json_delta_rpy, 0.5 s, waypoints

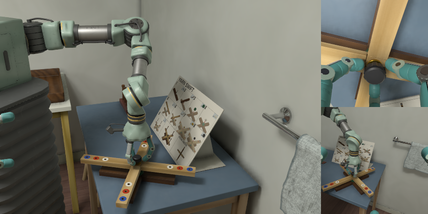R 390 -200 1168, 43 90 -7, 82 -42 -39, 142, tips 0 -82 147, 71 41 147, -71 41 147. L 462 224 864, -1 1 -100, -88 48 1, 37, tips 0 27 146, 22 -13 146, -23 -13 146. Base. Camera 929 -554 1477, -40 82 -42, 89 45 2

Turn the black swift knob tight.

{"right": {"position": {"x": -0.1, "y": 0.0, "z": 0.1}}, "left": {"position": {"x": -0.2, "y": 0.6, "z": 3.7}, "rotation": {"roll": -0.9, "pitch": -0.9, "yaw": 16.5}, "grip": 0.29, "thumb": {"thumb_x": 0.0, "thumb_y": 1.6, "thumb_z": 0.0}, "index": {"index_x": 2.5, "index_y": -1.9, "index_z": 0.0}, "middle": {"middle_x": -1.5, "middle_y": -0.7, "middle_z": 0.0}}, "base": {"forward": 0.1, "left": 0.0, "turn_left": 0.0}}
